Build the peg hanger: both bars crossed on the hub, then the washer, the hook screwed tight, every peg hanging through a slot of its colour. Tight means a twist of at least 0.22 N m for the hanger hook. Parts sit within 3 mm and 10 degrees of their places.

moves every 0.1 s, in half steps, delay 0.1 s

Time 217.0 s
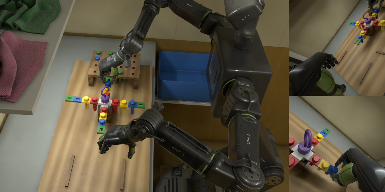C543 R475757554500600500400500502014t515526624i515567625m507545563r490543556l478541551e533686621 L495734437500600500589500455066t515494624i521413625m504413625r487413621l473413610e581702390

R479482561507506500500m499500507r500498507l501498506
R471500578513510498500m499500506r500500504l501499503
R466516587515514497500m500500506r500500502l500500502e505502507
R463520589517514498500m500499504r500500502l500500502e502502504
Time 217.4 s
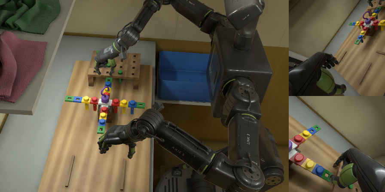C543 R471755566501600505400501506022t515521624i515573625m506544569r490541562l479539556e536685624 L495734437500600500589500455066t515494624i521413625m504413625r487413621l473413610e581702390

R462516591519514499500m500499503e501504503
R463512592520516498500r500500502e499508502
R465510593519516499500r500500502l500500502e497508498
R475512587517514498500e497508498
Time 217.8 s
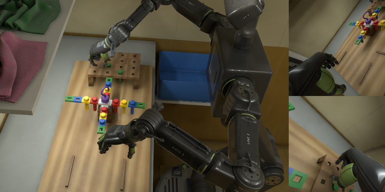C543 R462759586505598518402502517022t515521624i515573626m506543574r490541564l478539558e536686625 L495734437500600500589500455066t515494624i521413625m504413625r487413621l473413610e581701390

R483512578516512500500
R492512558512510500500r500499501l501500501
R501510538507506500500
R503504518
